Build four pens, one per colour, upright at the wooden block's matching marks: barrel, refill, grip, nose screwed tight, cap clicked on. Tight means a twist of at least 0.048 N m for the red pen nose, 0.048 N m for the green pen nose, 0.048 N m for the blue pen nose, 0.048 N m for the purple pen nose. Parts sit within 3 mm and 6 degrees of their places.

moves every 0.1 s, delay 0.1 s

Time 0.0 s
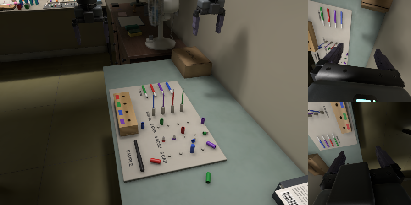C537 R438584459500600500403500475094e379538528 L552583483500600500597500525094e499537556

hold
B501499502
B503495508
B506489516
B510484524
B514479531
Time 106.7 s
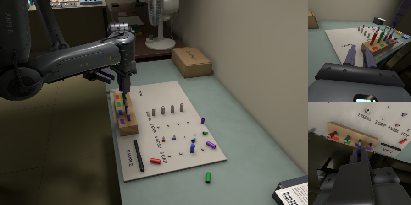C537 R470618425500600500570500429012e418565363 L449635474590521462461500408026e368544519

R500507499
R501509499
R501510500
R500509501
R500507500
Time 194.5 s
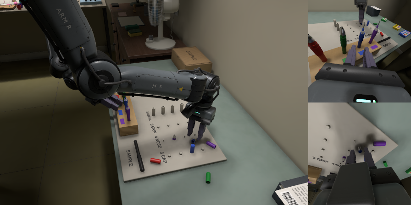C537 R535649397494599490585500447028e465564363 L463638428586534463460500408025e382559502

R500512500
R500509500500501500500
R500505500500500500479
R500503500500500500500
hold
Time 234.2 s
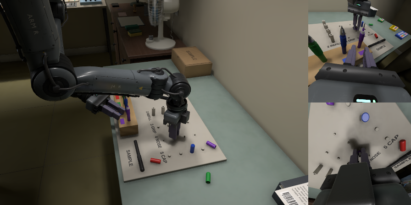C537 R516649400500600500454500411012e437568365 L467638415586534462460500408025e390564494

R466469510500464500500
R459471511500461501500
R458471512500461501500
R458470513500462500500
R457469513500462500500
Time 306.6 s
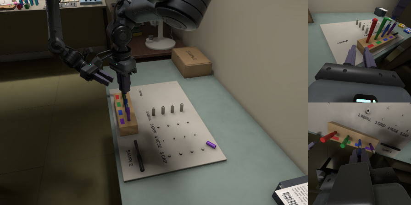C537 R470617425500600500570500429014e512526370 L448634468586534463460500408025e380544530

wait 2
R500503500
R501506500
R501507500
R500507500
R500506500
R500505500
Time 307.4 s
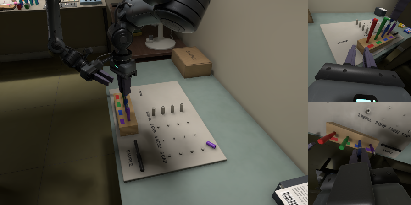C537 R470620425500600500570500429014e512528370 L448634468586534463460500408025e380544530

R500505500
R500506500
R500506500
R500506499
R500507500
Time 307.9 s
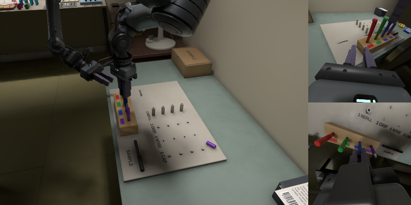C537 R470623425500600500570500429014e511529369 L448634468586534463460500408025e380544530

R500508500
R500510500 L500500500
R499513499
R499514499
hold
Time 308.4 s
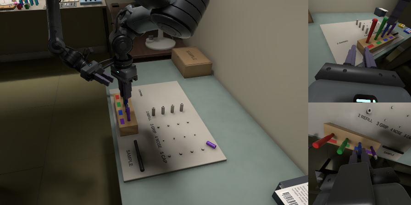C537 R470625426500600500570500429014e510530369 L448635468586534463460500408025e380544530

R498507498
R498504498
R498501498
R499499499
R499499499
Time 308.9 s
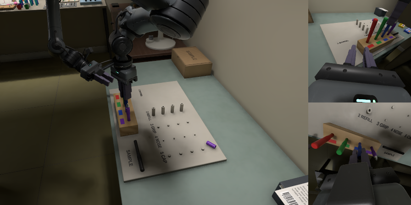C537 R470626425500600500570500429014e510531369 L448635468586534463460500408025e380544530

hold
hold
R499500500500500501512
hold
hold
hold
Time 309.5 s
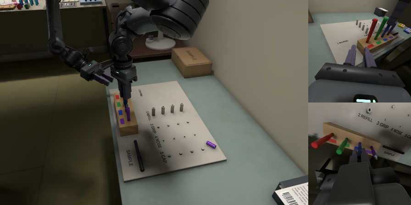C537 R470625425500600500570500429014e510531369 L448634468586534463460500408025e380544530

hold
hold
R501499500
R501496500500496500500
R500492500500489500500e506491506
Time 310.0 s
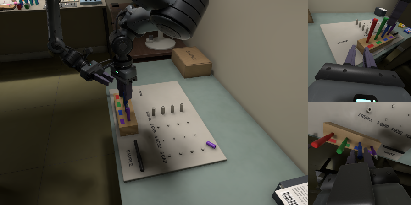C537 R470625425499600500571500429026e510530369 L448634468586534463460500408025e380544530

R500483500500477500500
R502475499499467499500
R513475494497462497500e516463518
R526483488493463495500e517458519
R542499482491470494500e510472508
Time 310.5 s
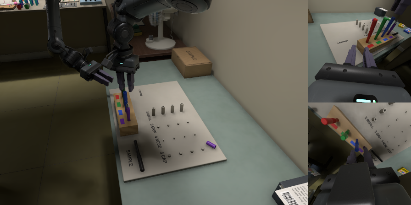C537 R474614423503600497597496477026e516519374 L448634468586534463460500408025e380544530

R550515477490477494504e506485498
R554522475490482494500
R555522476490484494500
R555522476489484495500
R555521476489484495500e499506493
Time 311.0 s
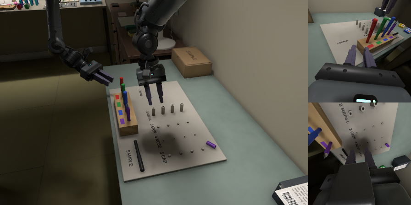C537 R502623411518597482597485519030e519510375 L448634468586534463460500408025e380544530

R556520476489485495500e497514486
R555520475489485496500e495518486
R555519475488484497500e494518490
R554519476487483497500e491521493
R551521477485482498500e488524501
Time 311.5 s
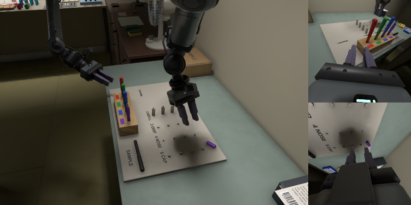C537 R534634398532589469585487550030e518517370 L448634468586534463460500408025e380544530

R544523479485482499500e487524509
R529523488488485500500e486523511
R514521495492489500500e486521510
R503514499496494500500e490513506
R500507500
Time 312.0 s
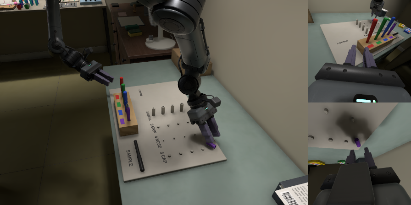C537 R551646390543581460569500573030e510529373 L448634468586534463460500408025e380544530

R500503501
hold
hold
hold
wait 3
R500502500
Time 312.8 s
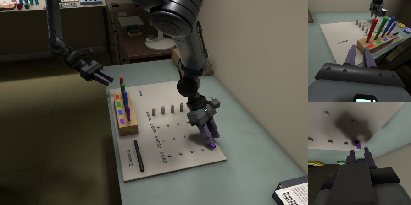C537 R551647390543581460568500573030e509531374 L448634468586534463460500408025e380544530

R500505499500499500500
R499510499
R499513499500498500500e493511498
R499510500e494510497
R500506498500500500470
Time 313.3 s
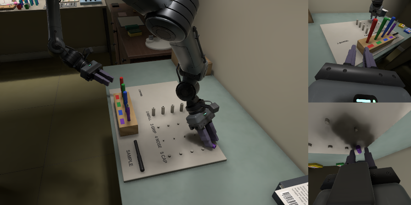C537 R550652390544581461567500574030e507534374 L448634468586534463460500408025e380544530

hold
hold
hold
hold
hold
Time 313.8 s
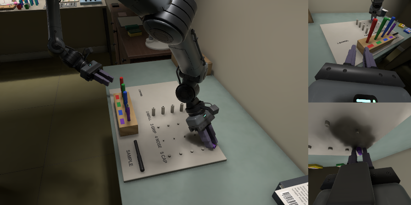C537 R551653389544581461567500574014e506535374 L448634468586534463460500408025e380544530

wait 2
R500499500
R500496500
R499491500501500500500
R494483502507501501500
R486476505515503503500
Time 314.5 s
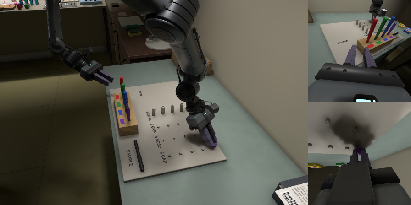C537 R550651390544581461567500574013e508534372 L448634468586534463460500408025e380544530

R472475509522504506500
R457478513528505509500
R448480515530506510500
R447480516529507511500e491484440
R447479517527507512500e486488448
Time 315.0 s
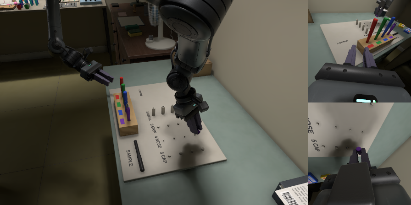C537 R532638395531595496574479564013e514521341 L448634468586534463460500408025e381544530

R446478517526506513500e481492451
R445477516525506514500e478494454
R446476515525506515500e476496459
R447475515524505517500
R447474514524505518500
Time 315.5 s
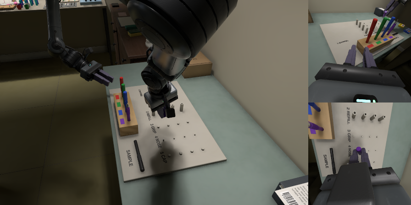C537 R503625403509592539587474541013e504516315 L448634468586534463460500408025e380544530

R449473514524505519500
R452476513523504520500
R461488511521503519500
R473500508517502516500e492511500
R486508504510500510500
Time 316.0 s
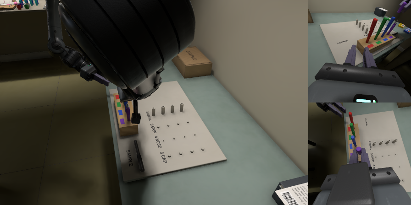C537 R477613410485567573596494526013e492518302 L448634468586534463460500408025e380544530

R496512501
R499509500
R500504500
hold
hold
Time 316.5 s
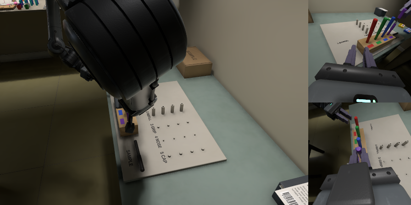C537 R473617411479558579597500525013e491521305 L448634468586534463460500408025e380544530

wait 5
R500503500
R500505500
R499507500
R499508500
R500506500
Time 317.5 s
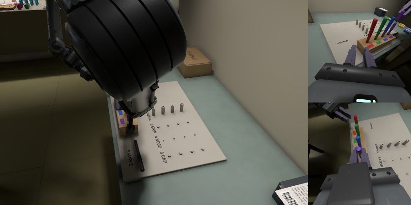C537 R473619411479559578597500525013e491523305 L448634468586534463460500408025e380544530

R500504500
R500504500
R500506500
R500507500
R500506500
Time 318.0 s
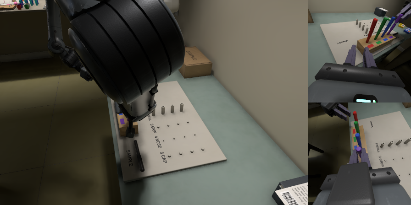C537 R473623411479558578597500525013e491524307 L448634468586534463460500408025e380544530

R500506500
R500506501
R499507500
R499509499
R499510499
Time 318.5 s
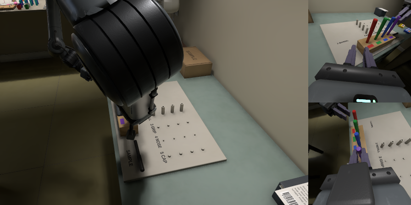C537 R473624412479557579597500525013e491526308 L448634468586534463460500408025e380544530

R498511499
R497508498
R497505498
R498502498
R499500498
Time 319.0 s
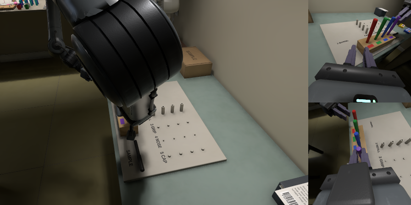C537 R473625412479557580597500525013e491526308 L448635468586534463460500408025e380544530

hold
hold
R500500500500500500512
hold
hold
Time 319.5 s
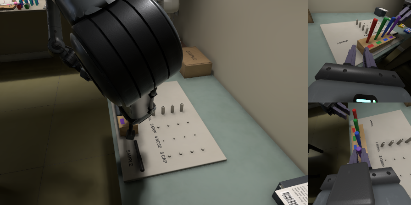C537 R473624411479558579597500525013e491526307 L448634468586534463460500408025e380544530

hold
R500500499
R501498496
R502494492
R505487482
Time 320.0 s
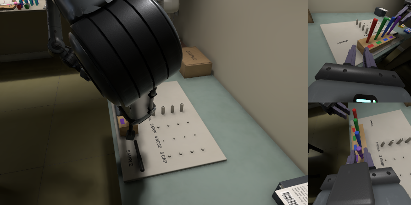C537 R473624411479558579597500525025e491525307 L448634468586534463460500408025e380544530

R507480470500500500515e493474477
R508474460e488465471
R510470457
R508474462
R506480471500500500500
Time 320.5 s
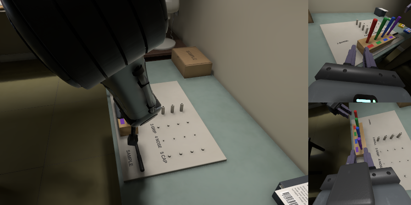C537 R477612394480559579597500525026e485510293 L448634468586534463460500408025e380544530

R504487483
R502494492
R501498497
hold
hold
